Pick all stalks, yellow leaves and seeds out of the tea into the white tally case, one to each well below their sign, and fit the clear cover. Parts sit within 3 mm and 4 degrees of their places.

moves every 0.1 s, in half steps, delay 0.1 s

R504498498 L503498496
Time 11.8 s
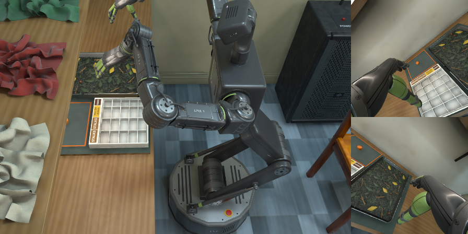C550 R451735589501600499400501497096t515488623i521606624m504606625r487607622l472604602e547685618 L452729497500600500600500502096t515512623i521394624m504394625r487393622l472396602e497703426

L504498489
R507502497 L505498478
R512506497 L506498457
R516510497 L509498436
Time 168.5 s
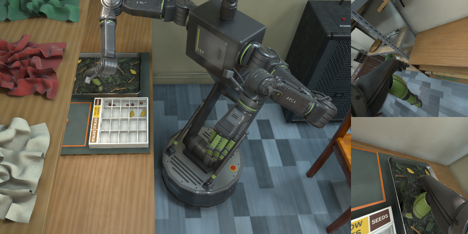C550 R412794541499600501426499567017t517524606i517570608m506543574r490541566l478539559e440713592 L544711406500600500573500569096t515512623i521394624m504394625r487393622l472396602e625705433

R416502556499524503500
R427506551498520501500
R447508538500516500500
R467508524501510502500
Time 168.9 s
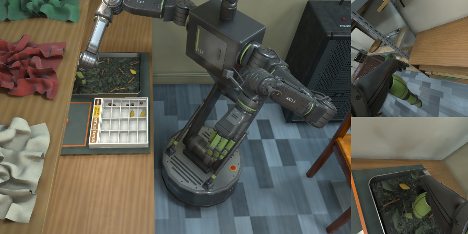C550 R394795552499600501439499579017t517524606i517570608m506543574r490541566l478539559e440714594 L544711406500600500573500569096t515512623i521394624m504394625r487393622l472396602e625705433

R485504510
hold
R503496501500500500500
hold
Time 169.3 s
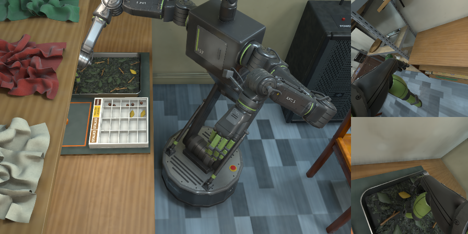C550 R391796554499600501441498581017t517524606i517570608m506543574r490541566l478539559e440715594 L544711406500600500573500569096t515512623i521394624m504394625r487393622l472396602e625705433

R501500502
R496510500500490500500
R488520499500478500500
R487524500500472500500
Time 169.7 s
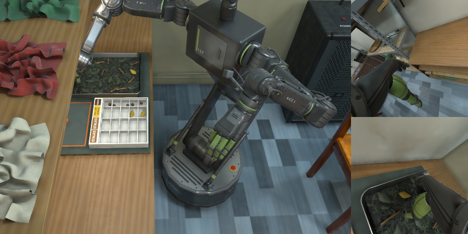C550 R390798554499600501437499578017t517524606i517570608m506543574r490541566l478539559e440716594 L544711406500600500573500569096t515512623i521394624m504394625r487393622l472396602e625705433

R487522502500474500500
R494512501500484500500
R498502501
hold
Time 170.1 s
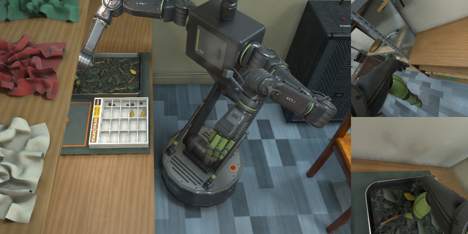C550 R387802554499600501426499567017t517524606i517569608m506543574r490541566l478539559e440717595 L544711406500600500573500569096t515512623i521394624m504394625r487393622l472396602e625705433

hold
R501498502t501505500i500495500
hold
Ri501495500
Ri501495500
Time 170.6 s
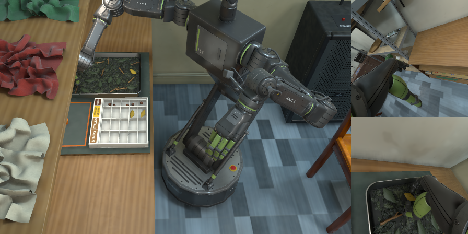C550 R387802554499600501426499567011t517528606i517565608m506543574r490541566l478539559e440717595 L544711406500600500573500569096t515512623i521394624m504394625r487393622l472396602e625705433

Rt500501500i501495500
Rt500502500
Rt500499499i500499499l501500500
Rt500500499i500499499m500500498r500500498l501500498
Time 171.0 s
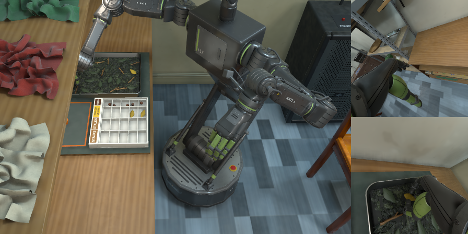C550 R387802554499600501426499567008t518529607i518562608m506543574r490541566l478539559e440717596 L544711406500600500573500569096t515512623i521394624m504394625r487393622l472396602e625705433

Rt500502499i500497499m500500497r500500497
Rm500500497l500500497
Rm500500497r500500497
Rm500500497l500501498
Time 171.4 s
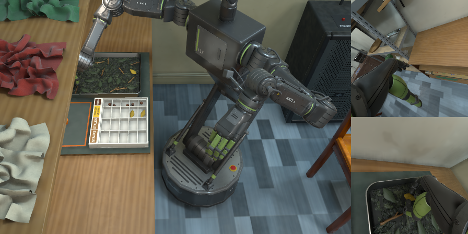C550 R387802554499600501426499567008t518530607i518562608m506543571r490541562l479539556e440717596 L544711406500600500573500569096t515512623i521394624m504394625r487393622l472396602e625705433

R504496500
R514482493498496501500m500501499
R529468482498492501500
R552460464500488500500
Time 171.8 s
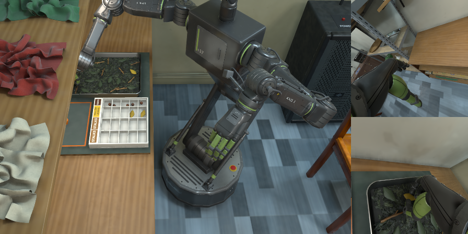C550 R389799553499600501425499566008t518530607i518562608m506544569r490541561l479540555e440715597 L544711406500600500573500569096t515512623i521394624m504394625r487393622l472396602e625705433

R572462450501482502500
R588476438501476502500e499480483
R599492433500474500500e496486464
R602498429499474498500
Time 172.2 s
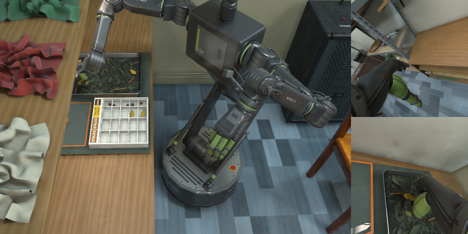C550 R406793541498600501416498554008t518530607i518562608m506544569r490541561l479540555e440711594 L544711406500600500573500569096t515512623i521394624m504394625r487393622l472396602e625705433

R600500430501472497500
R602500429502472499500
R602498429500474500500
R602498431499474498500
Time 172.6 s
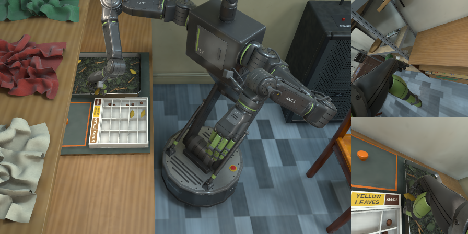C550 R428793525498600501406498535008t518530606i518562608m506544569r490541561l479540555e440711581 L544711406500600500573500569096t515512623i521394624m504394625r487393622l472396602e625705433

R601500432499472498500
R592504438500474500500e511504421
R578510445500478500500e517508423
R558514459499484498500e514510445
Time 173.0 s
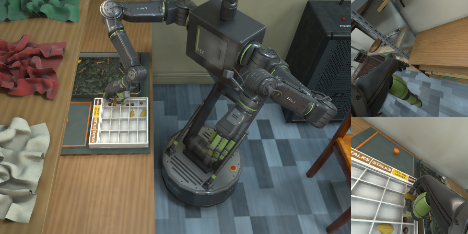C550 R449794511498600500401498516008t518530606i518562608m506544569r490541561l479540555e442713564 L545711405500600500573500569096t515512623i521394624m504394625r487393622l472396602e625704433

R538518477499490498500e512514461
R517514490
R503514501
R499508503
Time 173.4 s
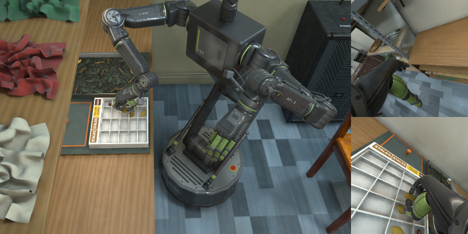C550 R456798506498600500401498510008t518530606i518562608m506544569r490541561l479540555e444715559 L545711405500600500573500569096t515512623i521394624m504394625r487393622l472396602e625705433

R499506503
hold
hold
hold
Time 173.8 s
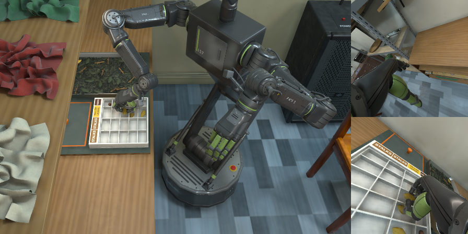C550 R456799506498600500401498510008t518530606i518562608m506544569r490541561l479540555e444716559 L545711405500600500573500569096t515512623i521394624m504394625r487393622l472396602e625705433

hold
R500500504i500498499
Rt501500500i500499500
Rt500498500i500502500
Rt499495500i499505500
Rt499494500i499508500m500500501r500500501l500500501
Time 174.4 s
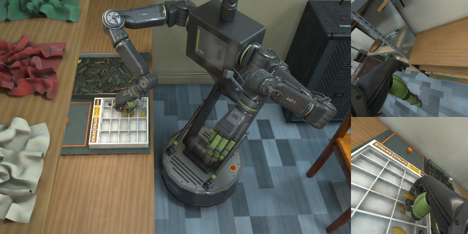C550 R456799506498600500401498510010t518529606i518563608m506544569r490541561l479540555e444716559 L545711405500600500573500569096t515512623i521394624m504394625r487393622l472396602e625705433

Rt499496500m500500503r500500502l500499502
Ri500503499m500500504l500499503
Rm500500504r500500502
R501496502r500500502l500500502
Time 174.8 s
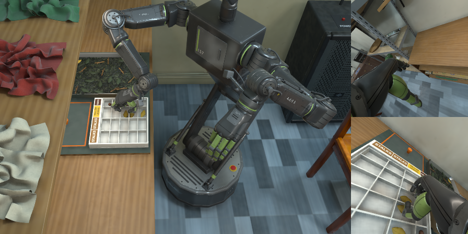C550 R456799506498600500401498510018t517524606i517570608m506544572r490541563l478539557e444716559 L545711405500600500573500569096t515512623i521394624m504394625r487393622l472396602e625705433

R501492502
R501486502r500500502l501500501
R499482503
R497482508500496500500
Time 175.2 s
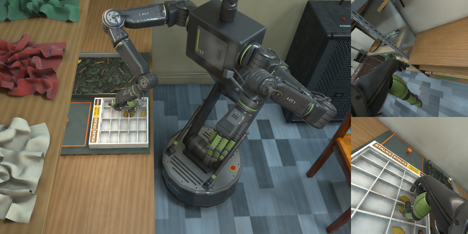C550 R456797506498600500401498510018t517524606i517570607m506544574r490541565l479539559e444714559 L545711405500600500573500569096t515512623i521394624m504394625r487393622l472396602e625705433

R494484516500488500500
R487486528500476500500
R478486546500462500500
R469490570500450500500
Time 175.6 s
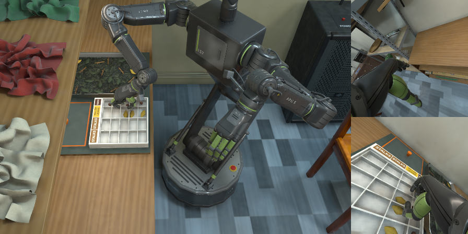C550 R454794510498600500400498497018t517524606i517570607m506544574r490541566l479539559e441711570 L545711405500600500573500569096t515512623i521394624m504394625r487393622l472396602e625705433

R464496597500442500500
R469498608500444500500
R481498604500454500500
R487500599500460500500e552514670
